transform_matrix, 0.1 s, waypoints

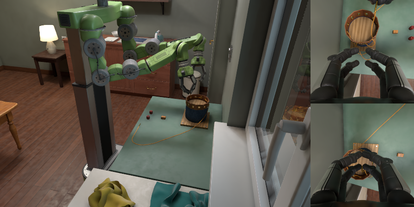R 577 -16 1026, 31 -17 -93, -94 -17 -29, 0, tips 18 -7 146, 18 6 146, -18 8 146, -18 -9 146. L 591 160 1027, 14 -44 -89, -99 -14 -9, 14, tips 19 15 147, 18 -15 147, -18 -15 146, -18 15 146. Base. Camera 818 -1249 1638, -30 82 -49, 94 35 0
right matrix: 0.111 -0.943 0.315 0.577 -0.971 -0.170 -0.167 -0.016 0.211 -0.287 -0.934 1.026; gripper: 0.000; thumb: 0.018 -0.007 0.146; index: 0.018 0.006 0.146; middle: -0.018 0.008 0.146; ring: -0.018 -0.009 0.146
left matrix: 0.082 -0.986 0.142 0.591 -0.888 -0.137 -0.439 0.160 0.452 -0.090 -0.887 1.027; gripper: 0.014; thumb: 0.019 0.015 0.147; index: 0.018 -0.015 0.147; middle: -0.018 -0.015 0.146; ring: -0.018 0.015 0.146
base: 0.000 0.000 0.000

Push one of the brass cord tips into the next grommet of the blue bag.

right matrix: -0.061 -0.955 0.290 0.561 -0.998 0.051 -0.045 0.001 0.028 -0.292 -0.956 1.022; thumb: 0.018 -0.005 0.146; index: 0.018 0.004 0.144; middle: -0.018 0.003 0.145; ring: -0.018 -0.005 0.145
left matrix: 0.322 -0.939 0.121 0.593 -0.831 -0.342 -0.439 0.148 0.453 0.041 -0.890 1.030; gripper: 0.013; thumb: 0.019 0.015 0.146; middle: -0.018 -0.016 0.147; ring: -0.018 0.016 0.147
